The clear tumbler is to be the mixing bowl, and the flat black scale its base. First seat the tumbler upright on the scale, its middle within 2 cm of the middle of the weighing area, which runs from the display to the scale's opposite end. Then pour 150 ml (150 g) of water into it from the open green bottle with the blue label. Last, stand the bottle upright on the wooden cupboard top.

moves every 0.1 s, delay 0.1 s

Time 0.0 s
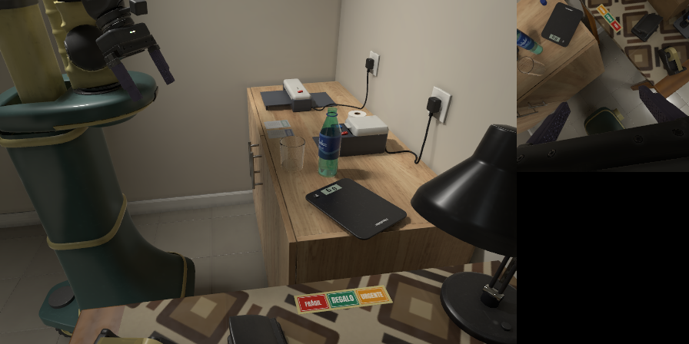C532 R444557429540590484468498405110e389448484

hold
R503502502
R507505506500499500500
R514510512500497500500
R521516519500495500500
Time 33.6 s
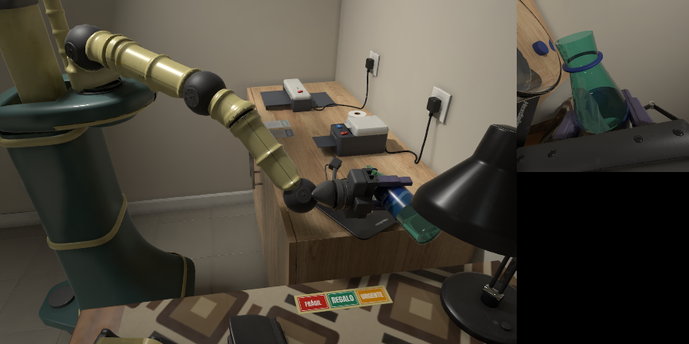C532 R578613407600505506506401485058e467563439

hold
hold
hold
hold
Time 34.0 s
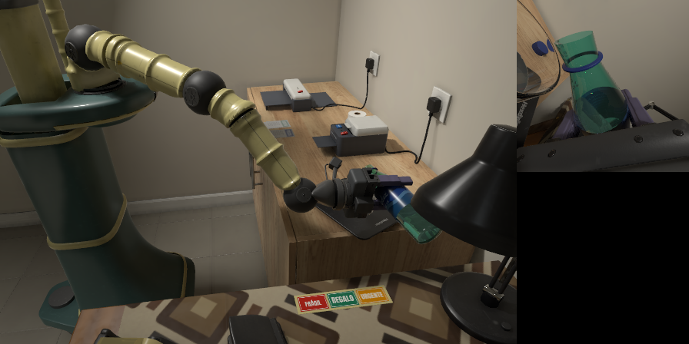C532 R578613407600505506506401485058e467563439

hold
hold
hold
hold
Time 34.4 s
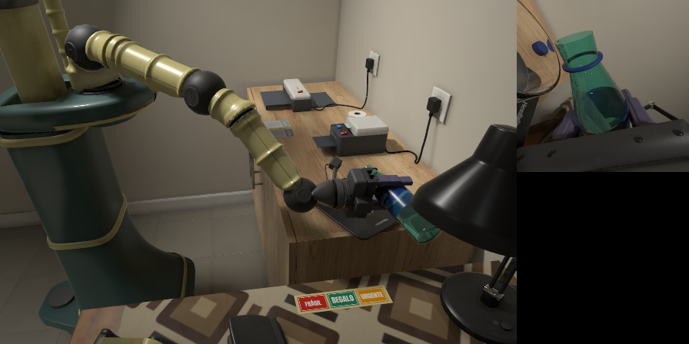C532 R578613407600505506506401485058e467563439

hold
hold
hold
hold
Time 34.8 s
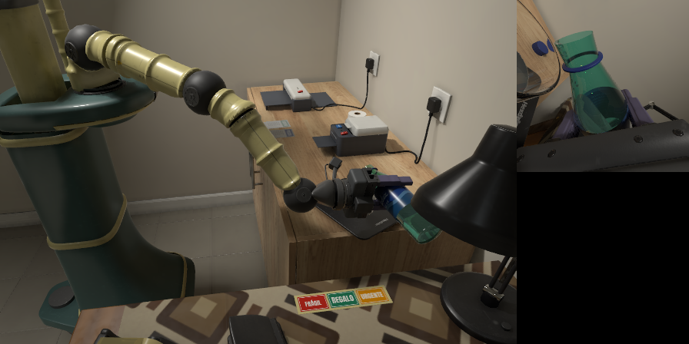C532 R578613407600505506506401485058e467563439

hold
hold
R500500500502500501500
R499500500504500502500
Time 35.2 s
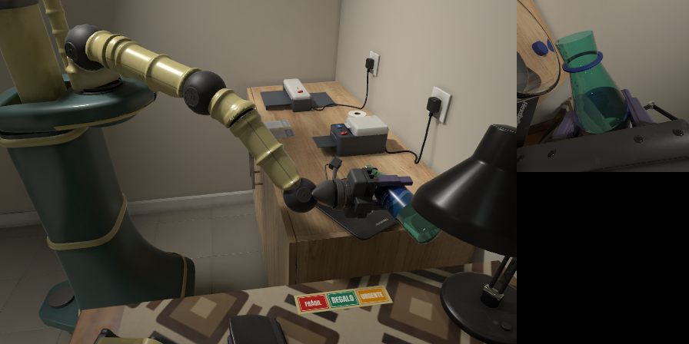C532 R578613407600505506506401485058e467563439

R499497501507500503500
R498493504509500504500e506483503
R497484508511499505500
R497473512511499505500
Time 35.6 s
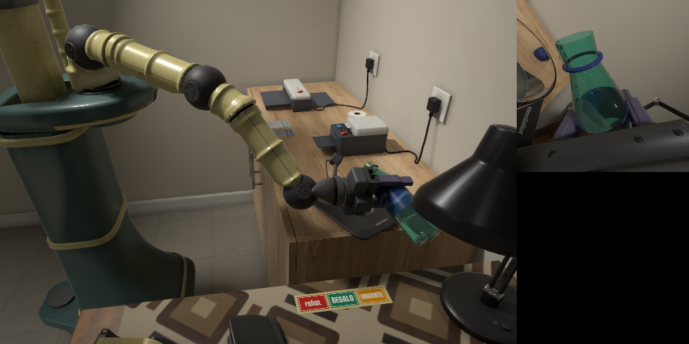C532 R577612407599509507510404474058e468559440

R496462516510499504500
R494455520509499504500
R493457524510499505500
R492465528511499506500
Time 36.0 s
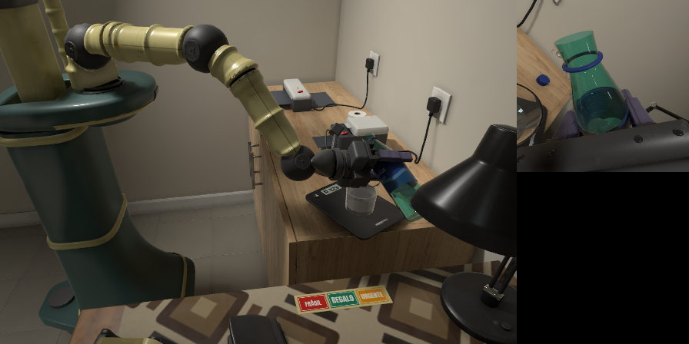C532 R575597414599514510517410459058e470536442

R491476533513498506500
R490484537514498507500
R489491540516498507500e497473514
R488495542517498508500
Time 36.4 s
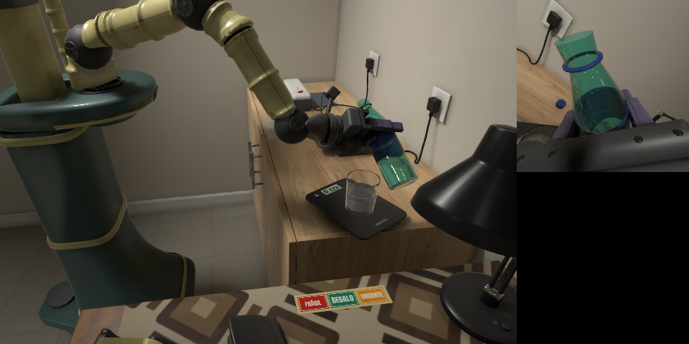C532 R572586428597521515525422443058e468517447

R488497543517498508500
R488496541516499508500
R488497542516499508500
R488497542517498508500
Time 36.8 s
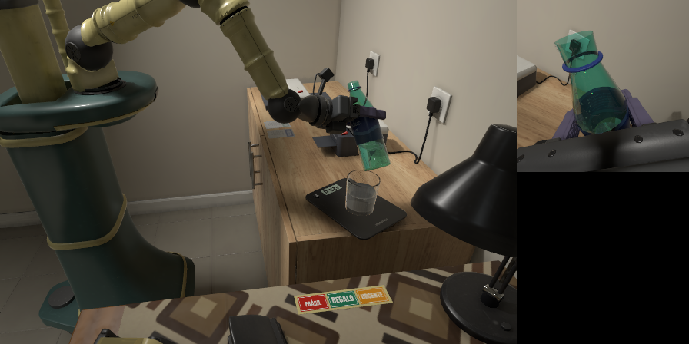C532 R567584446594527523534443425058e467507452

R488497542517498508500
R488498540516498507500
R489505539515498507500
R490514535514499506500
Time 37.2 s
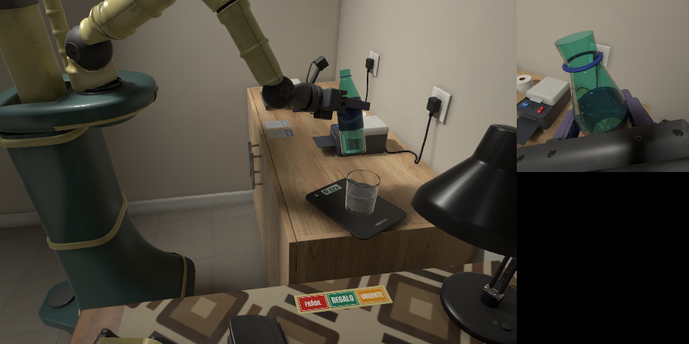C532 R561583464590531532542469415058e465501455

R491527530513499506500
R492537526511499505500
R493543522509499504500
R494544518507499503500
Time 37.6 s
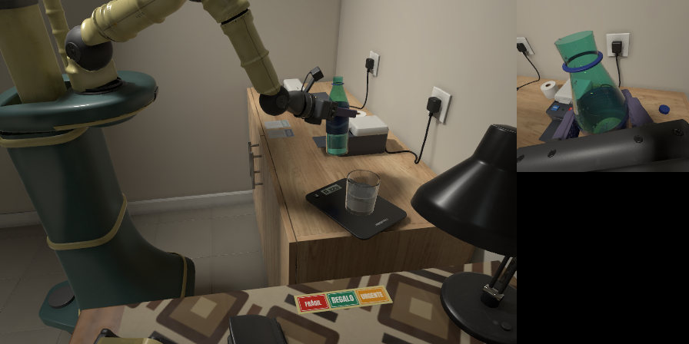C532 R558594478586531540545490411058e468508455

R496539513505499503500
R497532509503500502500
R498522505502500501500
R499514502
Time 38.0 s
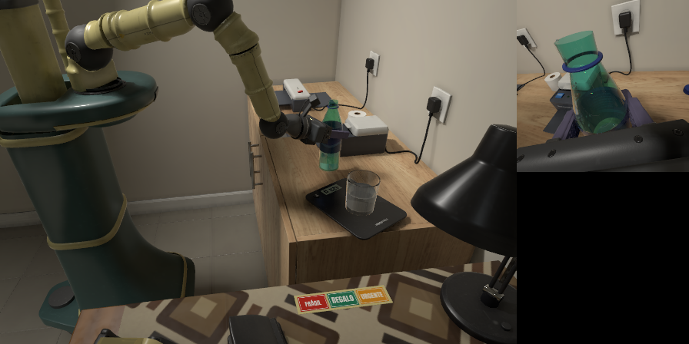C532 R556612484585531543546499411058e473522455

R499507500
R499503500500500500533
R500501500
hold
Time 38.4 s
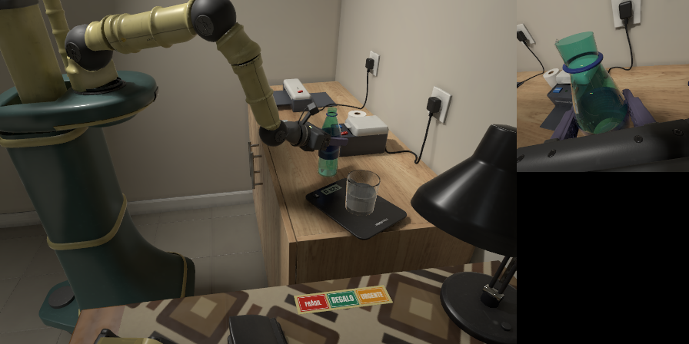C532 R556616485585531544546500411073e474526454

hold
R499500500
hold
hold
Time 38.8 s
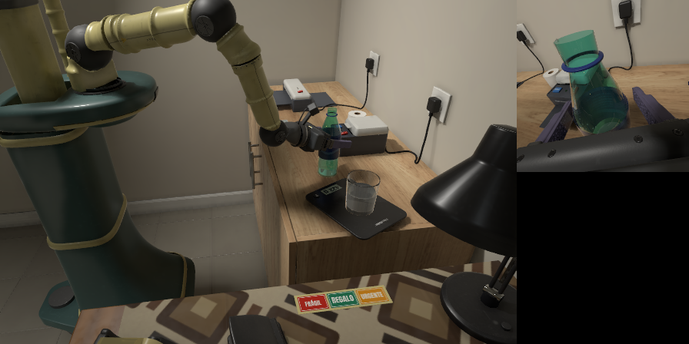C532 R556616485585531544546500411091e474526454

hold
R496498497
R490496494
R482493490
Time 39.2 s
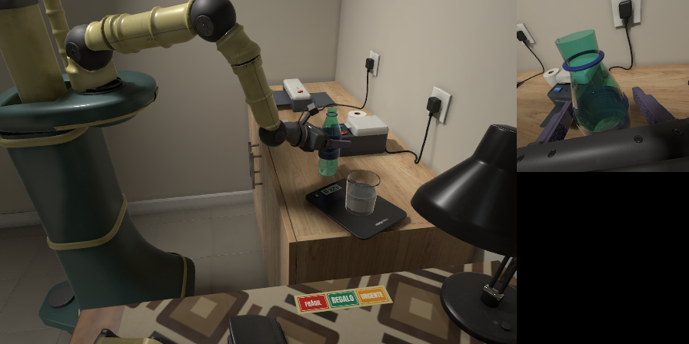C532 R555616484585531544546500411091e474526454

R474489487
R468483483e488476488
R466478481
R468475483
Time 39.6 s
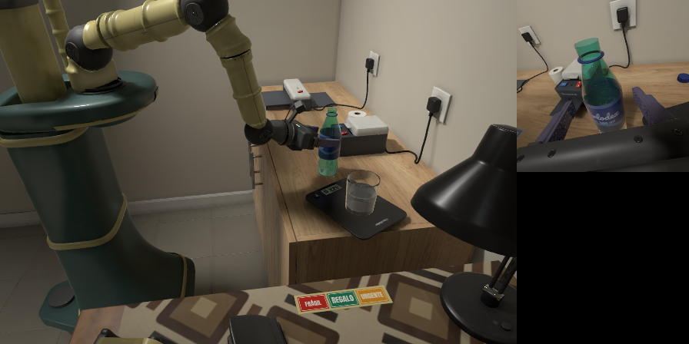C532 R545611479585531543546500411091e470518450

R473475486
R481481490
R488487494
R495494497
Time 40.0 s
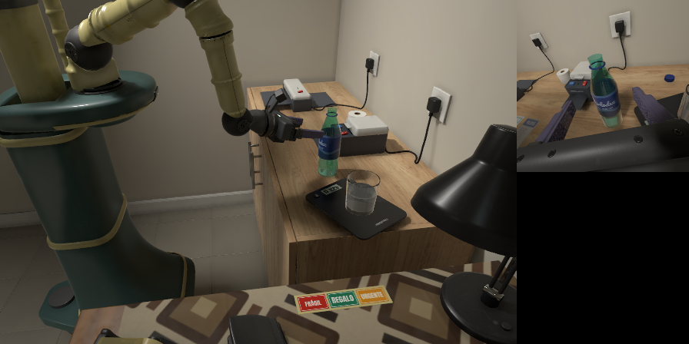C532 R533601473585531543546500411091e463507445

R499498499
hold
hold
hold
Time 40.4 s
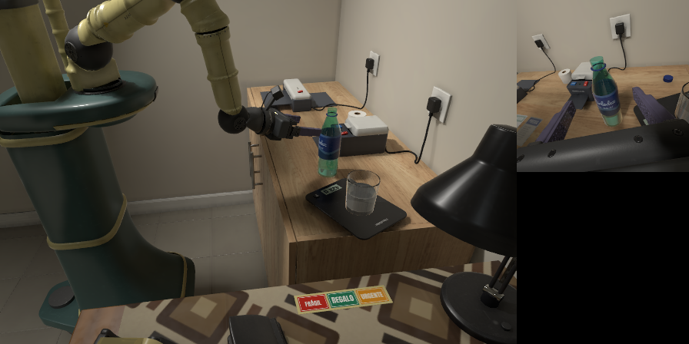C532 R532600472585531544546500411091e462505445

hold
hold
hold
hold
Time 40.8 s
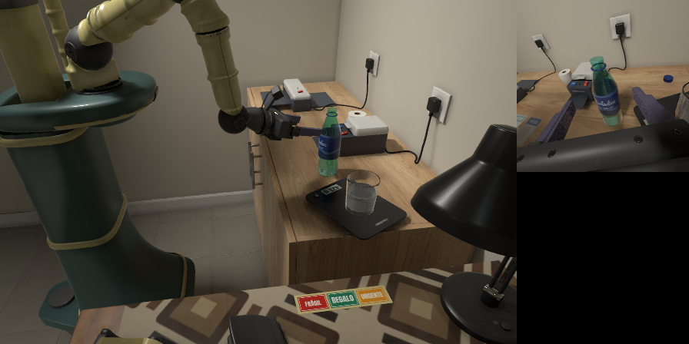C532 R532600472585531544546500411091e462506445

hold
hold
hold
hold
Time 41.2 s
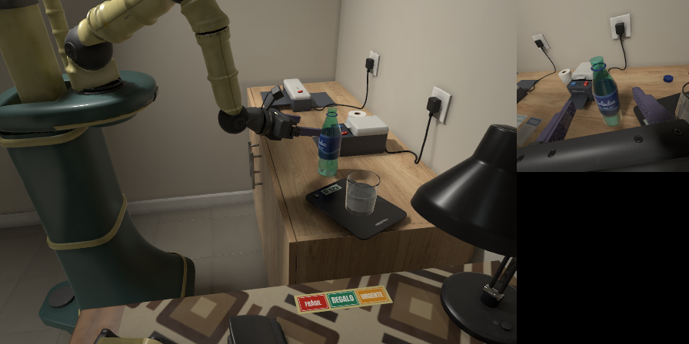C532 R532600472585531544546500411091e462506445

hold
hold
hold
hold
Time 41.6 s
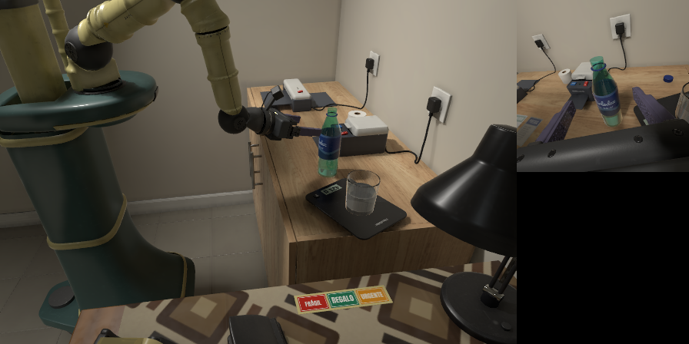C532 R532600472585531544546500411091e462506445

hold
hold
hold
hold
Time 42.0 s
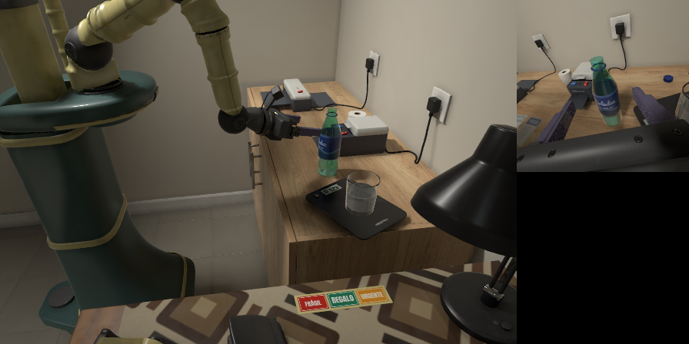C532 R532600472585531544546500411091e462506445

done
